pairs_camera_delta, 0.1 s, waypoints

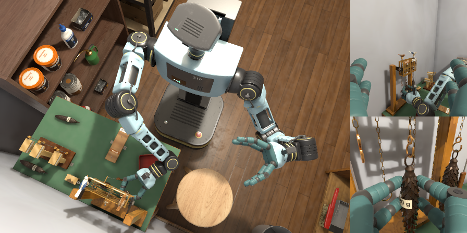R -199 309 1033, -80 59 -14, -60 -77 21, 13, tips 18 -13 129, 19 16 130, -19 18 131, -19 -15 130. L 212 137 795, -96 14 -23, -21 -94 27, 112, tips 19 66 131, 19 -66 131, -19 -66 131, -19 66 131. Base. Camera 1237, 0 -28 -96

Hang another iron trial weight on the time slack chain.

R: position x=+0 y=+0 z=-1 rotation rx=+0.4 ry=+0.0 rz=-0.4 grip=+7 thumb thumb_x=+0 thumb_y=-4 thumb_z=+0 index index_x=+0 index_y=+5 index_z=+0 middle middle_x=+0 middle_y=+4 middle_z=+0 ring ring_x=+0 ring_y=-4 ring_z=+0 | L: position x=+1 y=+0 z=+0 rotation rx=+0.5 ry=+0.1 rz=-0.2 | base forward=+1 left=-1 turn_left=+0.0
